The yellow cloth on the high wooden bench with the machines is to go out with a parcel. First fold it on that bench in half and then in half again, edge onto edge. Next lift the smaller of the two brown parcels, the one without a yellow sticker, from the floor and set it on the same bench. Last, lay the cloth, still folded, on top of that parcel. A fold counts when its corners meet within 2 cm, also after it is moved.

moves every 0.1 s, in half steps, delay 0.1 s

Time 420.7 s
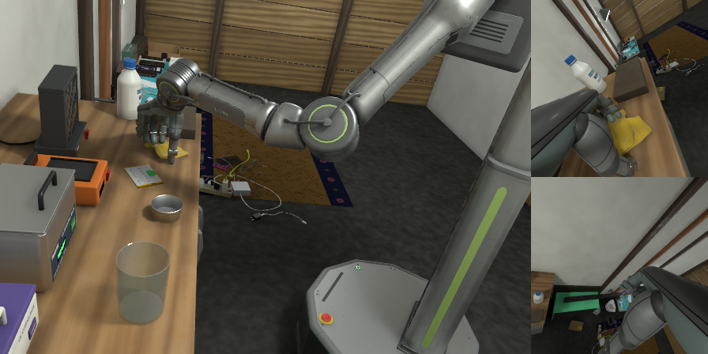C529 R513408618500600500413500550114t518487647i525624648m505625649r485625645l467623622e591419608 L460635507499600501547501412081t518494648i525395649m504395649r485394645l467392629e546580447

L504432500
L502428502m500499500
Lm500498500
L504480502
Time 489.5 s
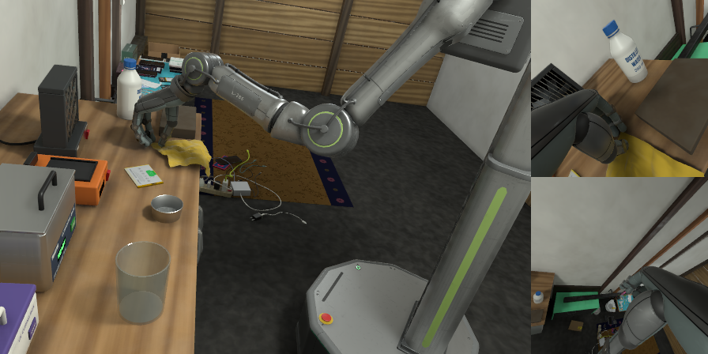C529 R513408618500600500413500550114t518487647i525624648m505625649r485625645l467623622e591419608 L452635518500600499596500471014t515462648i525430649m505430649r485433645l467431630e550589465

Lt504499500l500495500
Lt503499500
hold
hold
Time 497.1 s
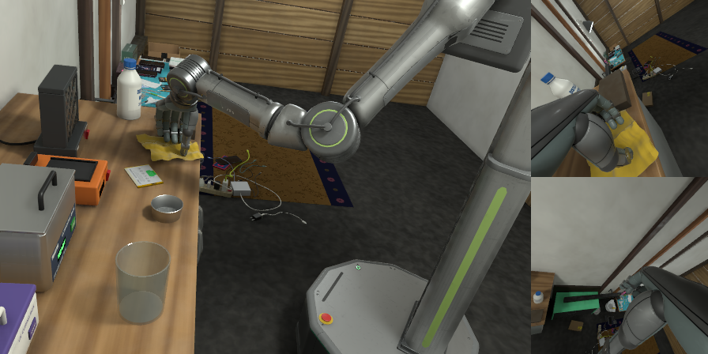C529 R513408618500600500413500550114t518487647i525624648m505625649r485625645l467623622e591419608 L469635516501600500532500405045t518476648i525413649m505414649r485413645l468410630e548584451

Li500505500m500505500r500505500l500504500
Lt500495500i500505500m500505500r500505500
Lt500494500i500505500m500505500r500505500l500504500
L504504500t500494500i500505500m500505500r500505500l499504500
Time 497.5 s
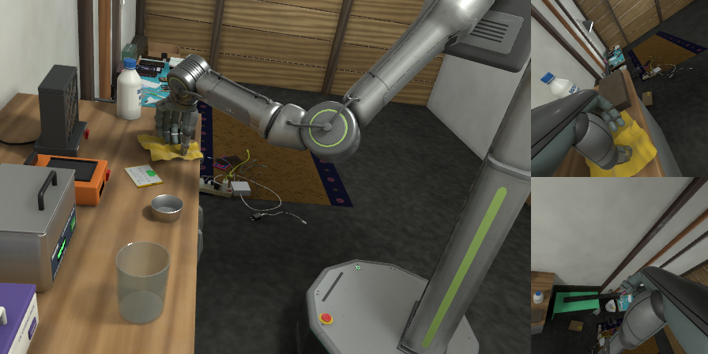C529 R513408618500600500413500550114t518487647i525624648m505625649r485625645l467623622e591419608 L469635516501600500532500405036t518473649i525419649m505420649r485420645l468414630e548584452

Lt500493499i500505500m500505500r500505500l499504500
L504504500t500493499i500505500m500505500r500505500l500505500
Lt500493499i500505500m500505500r500505500l500506500
Li500505500m500505500r500505500l500506500
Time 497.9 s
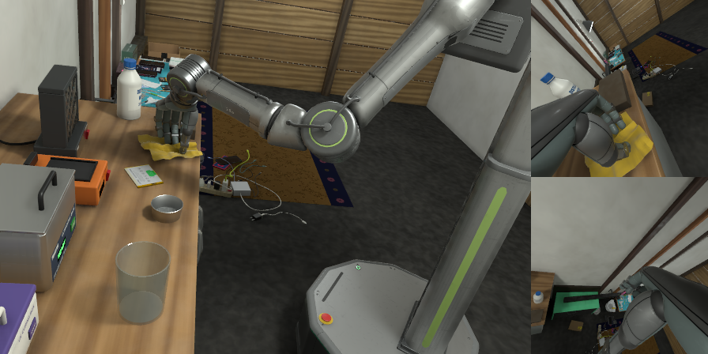C529 R513409618500600500413500550114t518487647i525624648m505625649r485625645l467623622e591419608 L469635516501600500532500405022t518466648i525425649m505426649r485426645l467419630e548584452

Lt500497500i500505500m500505500r500505500l500506500
L504506496t500497500i500505500m500505500r500506500l500506500
Lt500496500i500505500m500505500r500506500l500506500
Lt500496500i500505500m500505500r500506500l500506500
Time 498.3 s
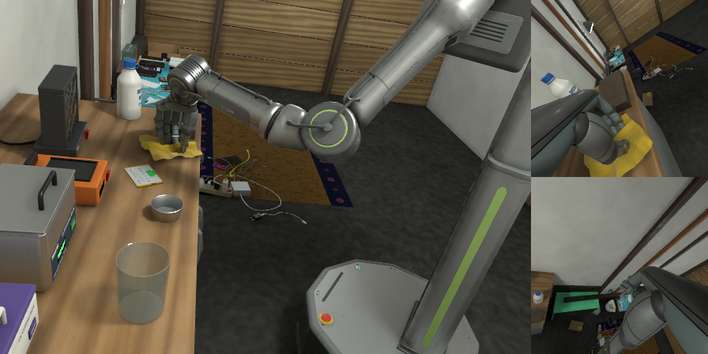C529 R513408618500600500413500550114t518487647i525624648m505625649r485625645l467623622e591419608 L469635516500600501532500405012t518462648i525431649m505433649r485433645l467427630e548584451

Lt500496500i500505500m500505500r500506500l500506500
Lt500496500i500505500m500505500r500506500l500506500
Lt500496500i500505500m500505500r500505500l500506499
Lt500496500i500505500m500505500l500506499
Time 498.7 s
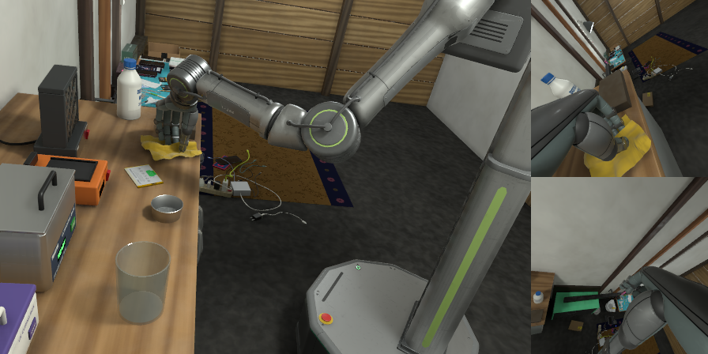C529 R513408618500600500413500550114t518487647i525624648m505625649r485625645l467623622e591419608 L469635516500600501532500405001t518457648i525437649m505439649r485440645l467435630e548584451

Lt500495500i500506499
Lt500497500i500504499m500501500
L504504496t501486496i499509497m500504498
L504506496t502476491i499514494m501508496
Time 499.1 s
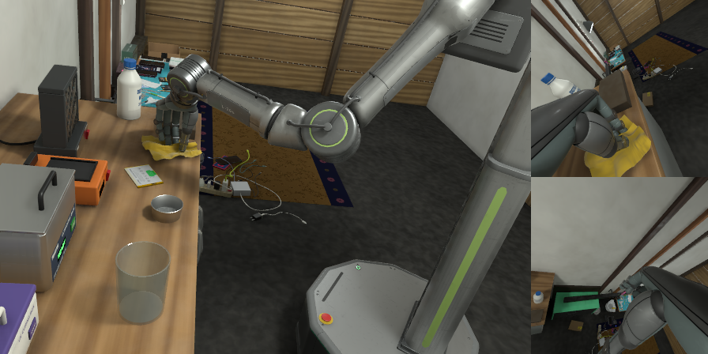C529 R513408618500600500413500550114t518487647i525624648m505625649r485625645l467623622e591419608 L469635516500600500532500405000t518457649i525439650m505441650r485442645l467440629e548584451

Lt503470487i498517493m501510495
hold
Lt503471488
hold
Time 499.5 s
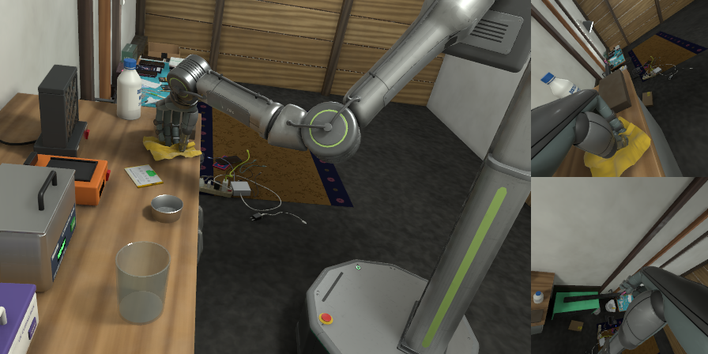C529 R513408618500600500413500550114t518487647i525624648m505625649r485625645l467623622e591419608 L469635516500600500532500405000t518455648i522438650m505442649r485442645l467440629e548584451

hold
L504478500
L504450500498496498500
L502420500496488498500
L502406502492480498500
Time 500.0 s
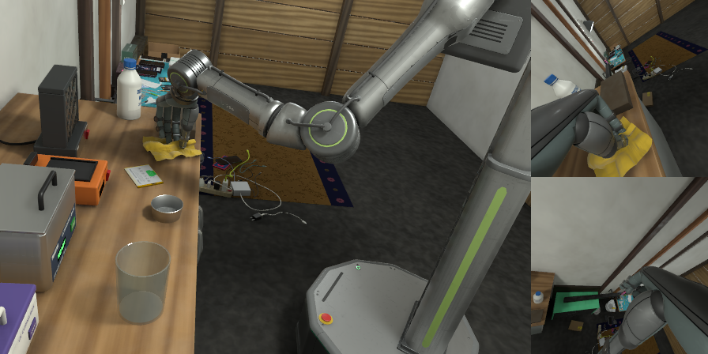C529 R513409618500600500413500550114t518487647i525624648m505625649r485625645l467623622e591419608 L469631516501600500533499406000t517455648i521438650m505442649r485442645l467440629e548583450

L502408502490472496500
L502420504488468496500
L502448502490474496500
hold
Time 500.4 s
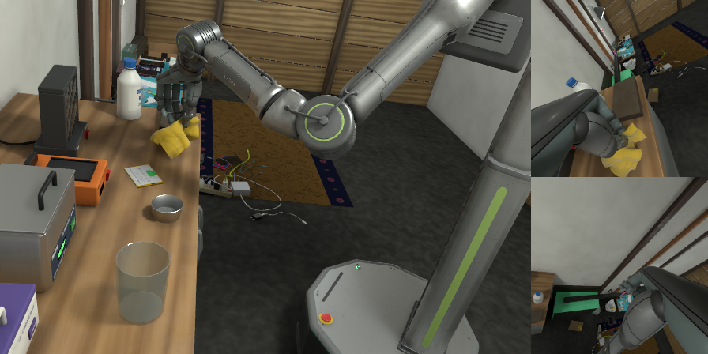C529 R513408618500600500413500550114t518487647i525624648m505625649r485625645l467623622e591419608 L469617516504600494548493412000t518455648i521438650m505442650r485442645l467440629e545580448

L502490500
hold
hold
hold
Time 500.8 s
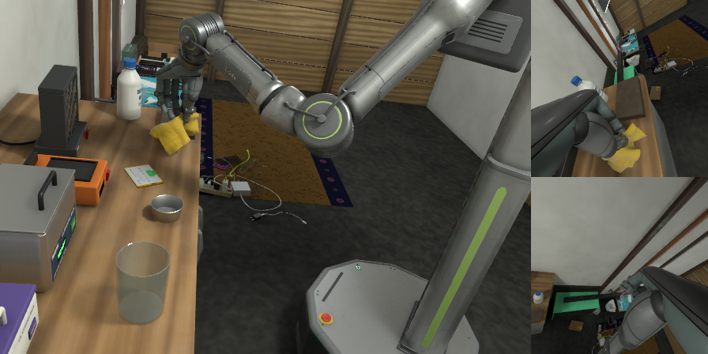C529 R513408618500600500413500550114t518487647i525624648m505625649r485625645l467623622e591419608 L469615516505600493551491415000t518455648i521438650m505442650r485442645l467440629e544580449

hold
hold
L506500500498490496500
L512502500494478490500
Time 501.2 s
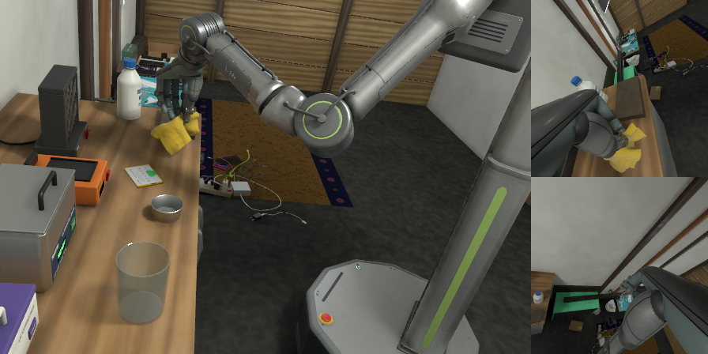C529 R513408618500600500413500550114t518487647i525624648m505625649r485625645l467623622e591419608 L469615516505600493551491415000t518455648i521438650m505442650r485442645l467440629e544580449

L516504500492468486500
L518504501492464484500
L518504499492462484500
L520504499490462484500
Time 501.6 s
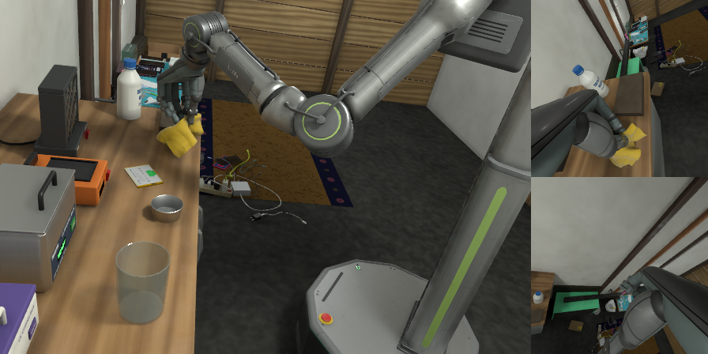C529 R513408618500600500413500550114t518487647i525624648m505625649r485625645l467623622e591419608 L472616516515598491565483426000t518455648i521438650m505442650r485442645l467440629e544581451

L520504499490462484500
L520504499490462484500
L518504499490462484500
L518504497490462484500
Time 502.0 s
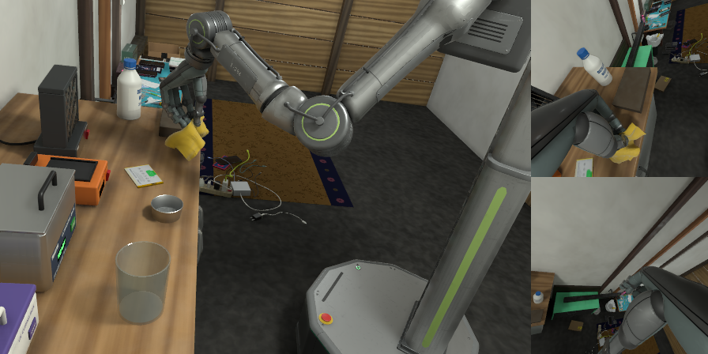C529 R513408618500600500413500550114t518487647i525624648m505625649r485625645l467623622e591419608 L475617515527596491578473443000t518454648i521438650m505442650r485442645l467440629e544582455

L518504497490462484500
L518504497490462484500
L518504499490462484500
L518504499492462484500
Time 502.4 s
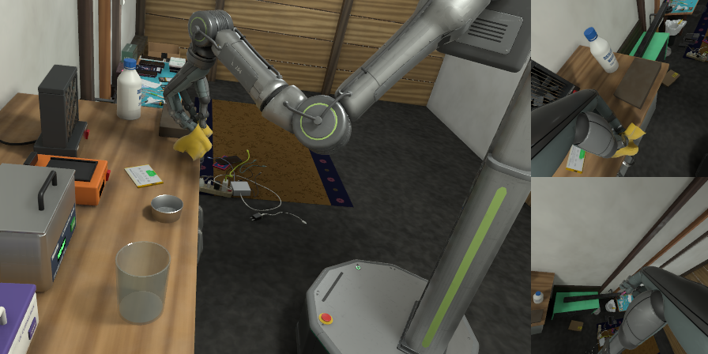C529 R513408618500600500413500550114t518487647i525624648m505625649r485625645l467623622e591419608 L479618515538592493585462464000t518454648i521438650m505442650r485442645l467440629e544583458

L520504497490462484500
L520504497490462484500
L520504497490462484500
L520506497492462484500
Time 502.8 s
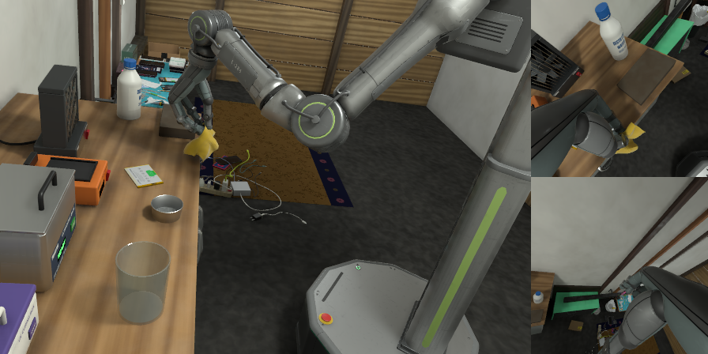C529 R513408618500600500413500550114t518487647i525624648m505625649r485625645l467623622e591419608 L482619514548588498587453486000t518454648i521438650m505442650r485442645l467440629e544584461

L520506497492464484500
L518504497492468486500
L512500498494478490500
L506498498
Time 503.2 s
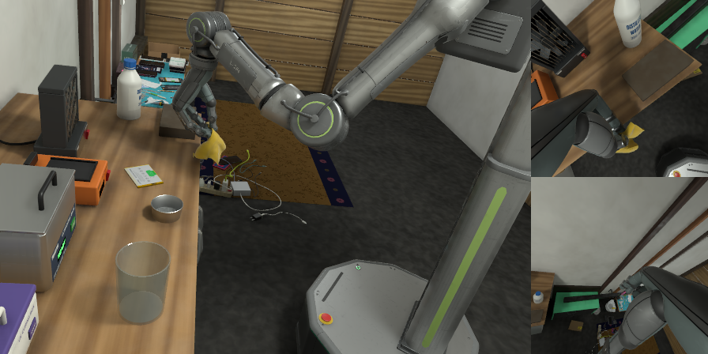C529 R513408618500600500413500550114t518487647i525624648m505625649r485625645l467623622e591419608 L485620514555583505583445505000t518454648i521438650m505442650r485442645l467440629e544584463

hold
hold
hold
L518518503500500490500
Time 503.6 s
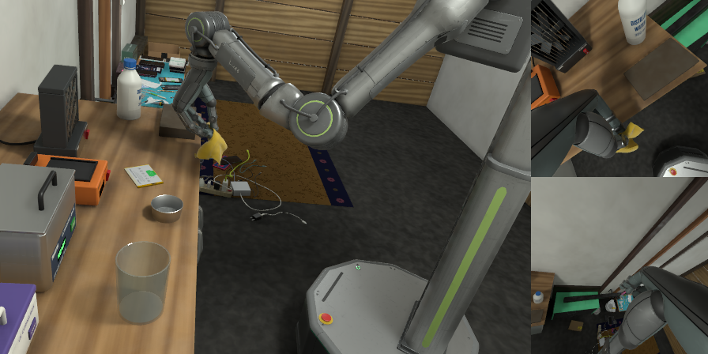C529 R513408618500600500413500550114t518487647i525624648m505625649r485625645l467623622e591419608 L485620514556582506582443508000t518454648i521438650m505442650r485442645l467440629e543584464

L530538503501500480500
L530556505501500476500
L516560502501500480500
L486550500500500486500
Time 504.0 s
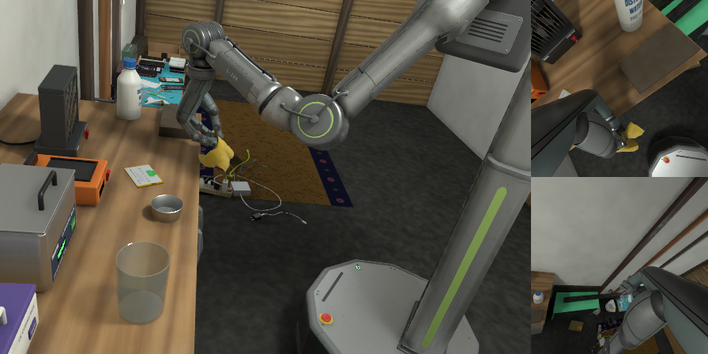C529 R513408618500600500413500550114t518487647i525624648m505625649r485625645l467623622e591419608 L489627514565576507576435508000t518454648i521438650m505442650r485442645l467440629e544585465

L460534495
L438516494
L430506492
L428502492
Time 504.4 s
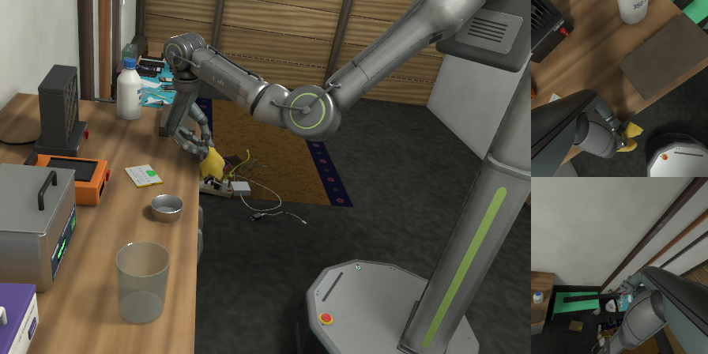C529 R513408618500600500413500550114t518487647i525624648m505625649r485625645l467623622e591419608 L482633514569572507572431508000t518454648i521438650m505442650r485442645l467440629e540582469

L430500492
L430500492
L430498492
L432498492
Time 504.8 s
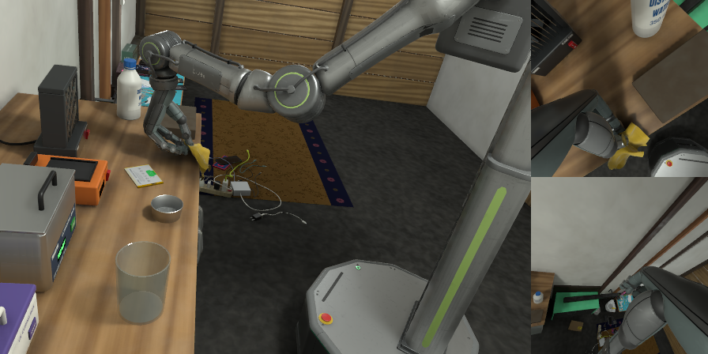C529 R513408618500600500413500550114t518487647i525624648m505625649r485625645l467623622e591419608 L470633512569572507572431508000t518454648i521438650m505442650r485442645l467440629e531575473

L440498494
L460498497
hold
hold
